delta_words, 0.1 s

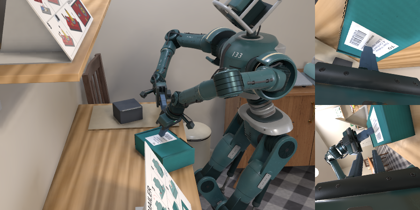R 16 740 1573, 12 23 -96, -3 97 23, 24. L 5 793 1432, -36 88 31, -68 -1 -74, 0. Base. Camera 1670, -1 42 91, 100 2 0

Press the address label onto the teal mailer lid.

R away 1 tipaway 0 L right 20 down 5 away 12 B500500500
